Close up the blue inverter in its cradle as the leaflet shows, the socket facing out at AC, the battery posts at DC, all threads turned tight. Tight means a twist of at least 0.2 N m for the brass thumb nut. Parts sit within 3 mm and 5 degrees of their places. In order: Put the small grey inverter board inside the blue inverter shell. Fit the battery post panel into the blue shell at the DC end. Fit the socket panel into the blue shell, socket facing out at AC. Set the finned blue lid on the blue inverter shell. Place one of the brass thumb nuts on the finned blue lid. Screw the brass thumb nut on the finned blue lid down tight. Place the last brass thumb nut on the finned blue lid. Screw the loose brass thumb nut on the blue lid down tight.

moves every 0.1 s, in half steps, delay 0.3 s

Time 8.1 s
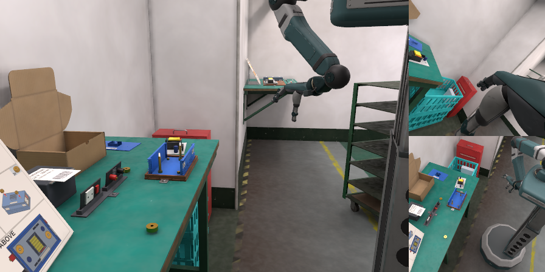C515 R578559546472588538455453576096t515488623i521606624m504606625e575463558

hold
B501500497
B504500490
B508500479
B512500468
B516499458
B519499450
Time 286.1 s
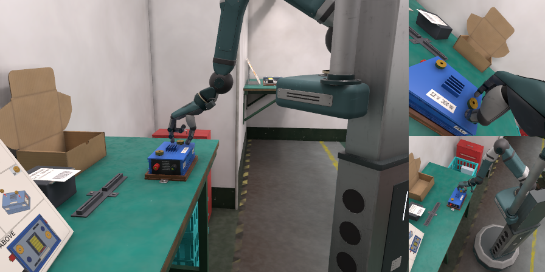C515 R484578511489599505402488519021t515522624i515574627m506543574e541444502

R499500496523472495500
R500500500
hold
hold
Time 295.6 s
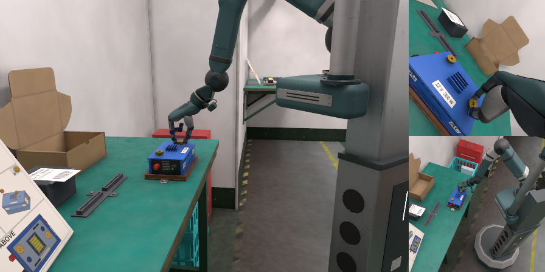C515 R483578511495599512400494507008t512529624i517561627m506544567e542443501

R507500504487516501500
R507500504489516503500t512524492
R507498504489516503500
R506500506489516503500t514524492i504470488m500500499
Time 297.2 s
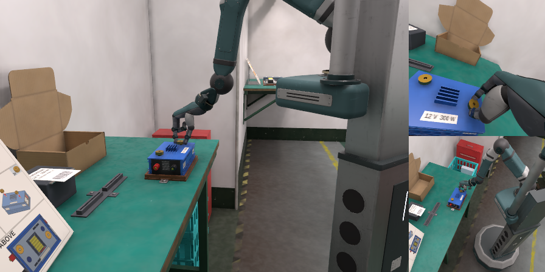C515 R483578512481596481416494553009t508529624i516561628m506545563e541444504

Rt491511495i505474488
R513504502500500497500t491504499i504478490
R501500499500500500500
hold
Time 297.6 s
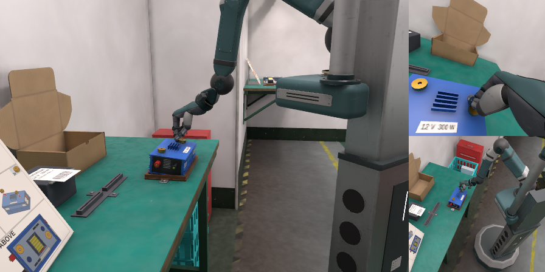C515 R482577512479595479418494556000t527548618i517549624m506545563e541445504

Rt492507497i504478489
Rt492508497
hold
R500500500500500500500
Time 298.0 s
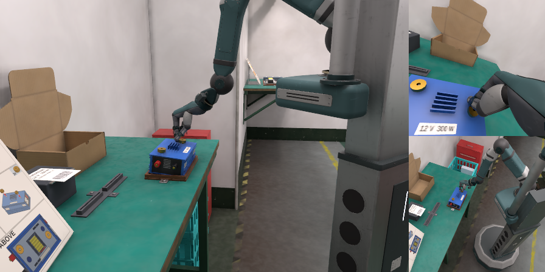C515 R482577512478595479418494557000t526546620i517548625m506545563e541445504

Rt492508496
R504498499t493508496
Rt493508495
Rt493507495i503479489
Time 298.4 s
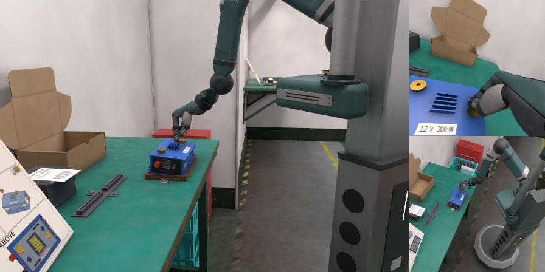C515 R481577512478595479418493557000t526547620i517548625m506545563e541445504

hold
Rt497506496i502480490
Rt496501498i500488494m500500502
Rt495488502i497509503m500499506
Rt493478503i492524504m500501508
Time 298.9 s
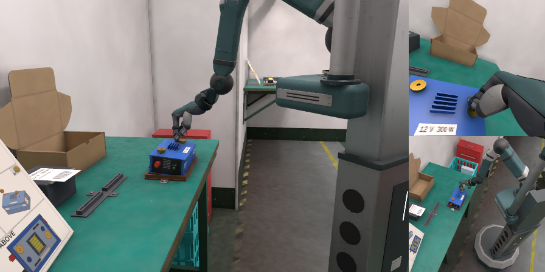C515 R481577512478595479418493557000t527546619i518547624m506545563e541445504

Rt492478503i490528504m500499509
Rt492485502i494521501m500500506
Ri497513499
Rt495499501i499506498
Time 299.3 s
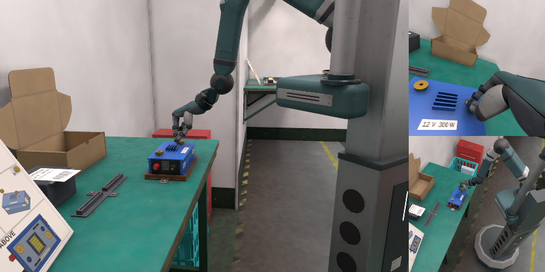C515 R482577512478595479418493557000t525535620i520554627m506544568e541444504

Rt497501501i499503498
Rt498502501i500500499
Rt499502501
R500500500
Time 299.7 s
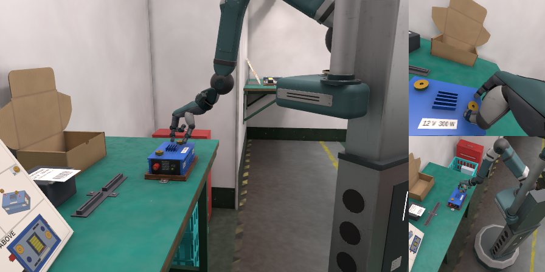C515 R482577512478595479418494557024t518520622i514573628m506544574e541445504

hold
hold
R506504500517480492500
R510506496533460488500t499501501
R507502493540454490500
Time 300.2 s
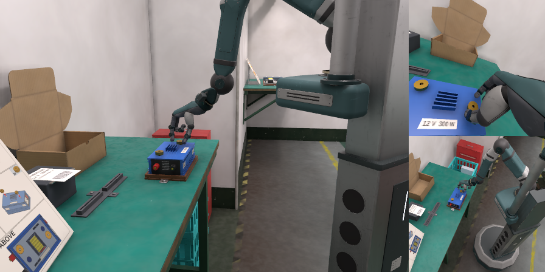C515 R482577512478595479418494557022t516522623i514573627m506544574e541445504

R502500493540452493500
R497500494540452493500
R497502494541452491500
R499502493540452493500
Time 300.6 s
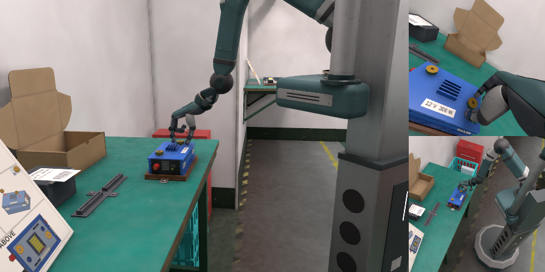C515 R484578512487599495407490534021t515523624i514573627m506544574e541444503

R499502493537456492500
R500502497523472495500
hold
R500500500
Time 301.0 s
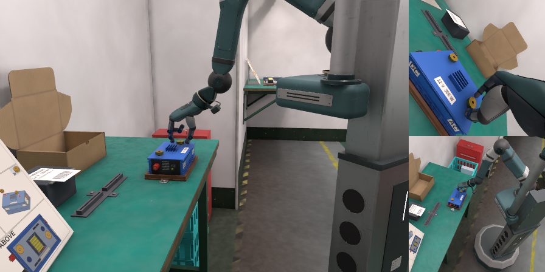C515 R483578512490597521401491495020t515524624i514573627m506544574e541444501

hold
hold
hold
R501500499t500504500i500490500
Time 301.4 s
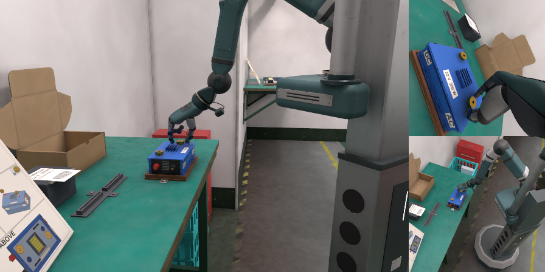C515 R483578512489595530402494482020t515523624i514573627m506544574e541444500

R503498497
R503498497t500504500i500489500
Rt500504500i500490499
Rt500504500i500495499
Rt500504500
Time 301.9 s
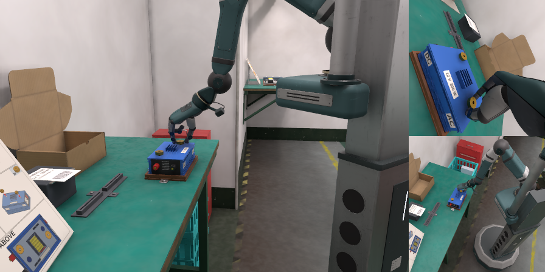C515 R484578511489595530402494482013t515527624i515565627m506544574e541444500

Rt501507498i502484496
Rt501515495i504474492m500500497
R501500501494506500500t502522492i506467487
R503500503487516498500m500500497
R503500503479522498500m500500497
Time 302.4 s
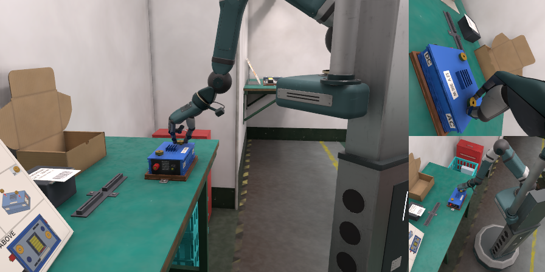C515 R483578511489595530402494482010t515529624i515563627m506544574e541444500

R503500503477526499500m500500497
R504500504477526499500m500500497
R504500504480526499500
R504500504482524501500t505522492m500500497
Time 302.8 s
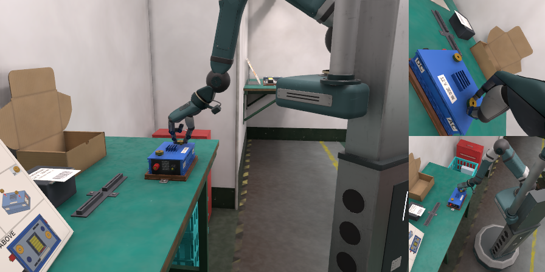C515 R483578511493598520400493495009t514529624i515561627m506544570e541443500

R504500504484522501500
R506500506484520501500t508523492m500500497
R507500504487518501500
R507500504487516501500t509523492m500501497
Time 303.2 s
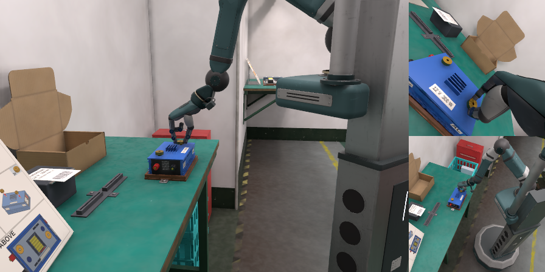C515 R483578511494600507401493514009t511529624i516561627m506544566e542443501

R507500504487516501500
R507500504489516503500
R507500504489516503500t512523492
R507500504489516503500
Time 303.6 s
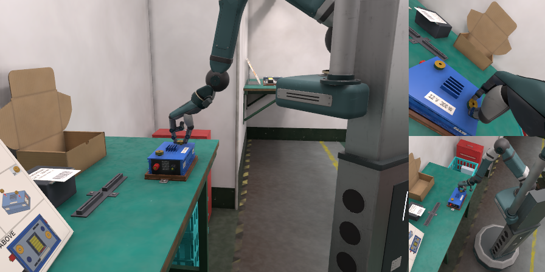C515 R483578512493600498404494527009t510529624i516561627m507545563e542443502

R508500506489516503500
R508502506489516503500
R508502506490516504500t514523492
R508502506489516505500
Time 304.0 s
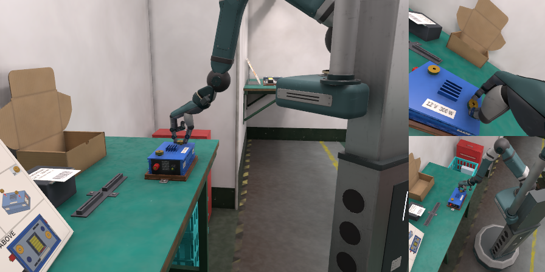C515 R483578512490599491408494538009t509530623i517561627m507545562e542443503

R508502506489516505500
R508502506489516505500t516523492
R508502506487516504500
R508502506490514504500t518523492
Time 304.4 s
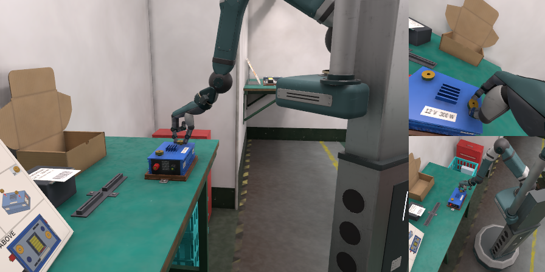C515 R483578512485598484412494548009t509530623i517561627m507545562e542444503

hold
hold
R500500500500500500500
hold
